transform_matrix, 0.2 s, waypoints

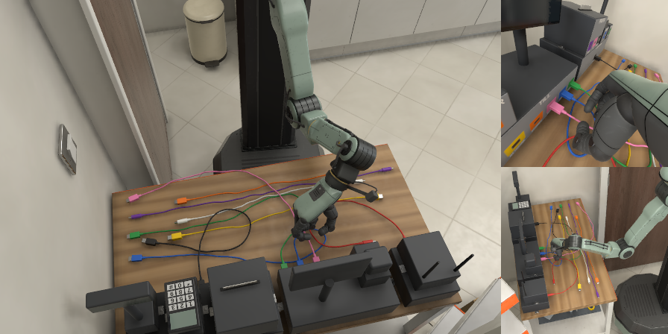R 703 21 54, 32 4 -95, 22 -97 3, 9, tips 22 36 129, 23 77 131, 8 52 90, -13 48 79. Base. Camera 1149 -177 1108, -55 4 -84, 9 100 -2
matrix: 0.921 0.224 0.319 0.703 0.221 -0.974 0.044 0.021 0.320 0.030 -0.947 0.054; gripper: 0.009; thumb: 0.022 0.036 0.129; index: 0.023 0.077 0.131; middle: 0.008 0.052 0.090; ring: -0.013 0.048 0.079
base: 0.000 0.000 0.000

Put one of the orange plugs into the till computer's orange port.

matrix: 0.875 0.373 0.308 0.672 0.360 -0.927 0.102 0.032 0.324 0.022 -0.946 0.071; thumb: 0.022 0.037 0.129; index: 0.023 0.077 0.130; middle: 0.007 0.052 0.089
